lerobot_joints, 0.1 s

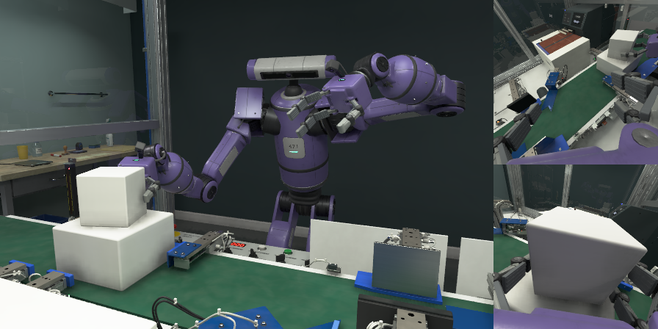R joints 57 24 13 90 -144 53 -16, 830 -229 1066, 92 28 -29, 29 -96 0, 128. L joints 84 93 -40 111 -90 48 17, 671 222 1239, 71 -41 -57, -50 -87 0, 128. Torso joints 456. Camera 1497 409 1299, -90 -39 -17, -40 92 -1
{"right_j1.pos": 56.5, "right_j2.pos": 24.3, "right_j3.pos": 13.4, "right_j4.pos": 89.6, "right_j5.pos": -144.4, "right_j6.pos": 53.3, "right_j7.pos": -15.9, "right_grip.pos": 100, "left_j1.pos": 83.8, "left_j2.pos": 93.4, "left_j3.pos": -40.2, "left_j4.pos": 111.0, "left_j5.pos": -90.4, "left_j6.pos": 48.0, "left_j7.pos": 17.1, "left_grip.pos": 100, "t1.pos": 456.3}

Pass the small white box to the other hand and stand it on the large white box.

{"right_j1.pos": 56.3, "right_j2.pos": 24.1, "right_j3.pos": 13.8, "right_j4.pos": 90.1, "right_j5.pos": -144.4, "right_j6.pos": 53.7, "right_j7.pos": -16.1, "right_grip.pos": 100, "left_j1.pos": 83.8, "left_j2.pos": 93.4, "left_j3.pos": -40.2, "left_j4.pos": 111.0, "left_j5.pos": -90.4, "left_j6.pos": 48.0, "left_j7.pos": 17.1, "left_grip.pos": 100, "t1.pos": 456.4}
